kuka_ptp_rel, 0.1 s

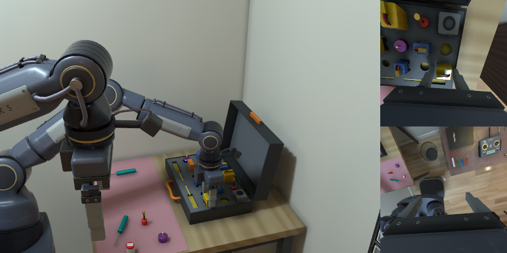R joints -81 16 -85 66 -5 111 -5, 366 -254 1255, 0 0 -100, 0 -100 0, 110. L joints 5 56 10 58 -30 69 22, 626 233 867, 0 0 -100, 18 -98 0, 46. Torso joints 478. Base. Camera 444 -771 1669, 10 87 -47, 99 -12 0

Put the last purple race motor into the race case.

R: PTP_REL {A1 -0.21, A2 -0.09, A3 -0.10, A4 0.07, A5 -0.08, A6 -0.02, A7 0.07}
L: PTP_REL {A1 -0.57, A2 -1.41, A3 0.12, A4 -0.21, A5 0.39, A6 1.67, A7 -0.12}
